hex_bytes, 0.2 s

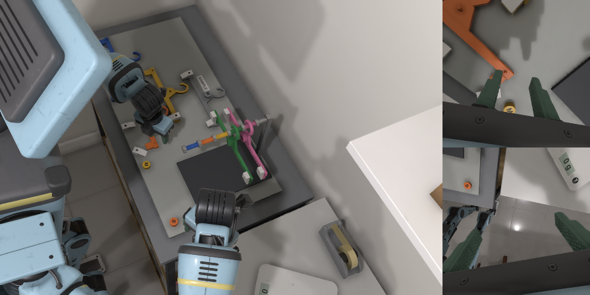R 50 991 335, -1 100 0, 77 1 -64, 110. L -103 1221 760, 10 99 6, 85 -6 -52, 41. Base. Camera 2072, 7 86 51, 100 -8 0

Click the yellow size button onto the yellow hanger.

80080080080080080000058582F7FF87A76F4D89F9800800800
